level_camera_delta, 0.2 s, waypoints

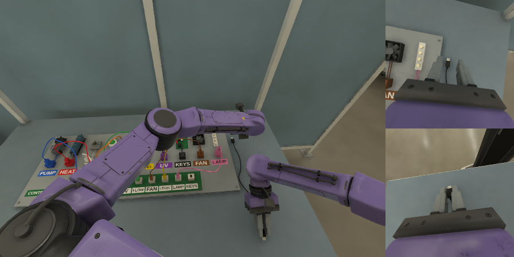R 232 644 140, 9 71 -70, -99 0 -12, 15. L 205 606 546, -4 83 56, 100 0 7, 36. Base. Camera 694, 0 73 68, 100 0 0

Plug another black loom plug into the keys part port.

R499483505522500503485 L500517496520500501500 B500500501
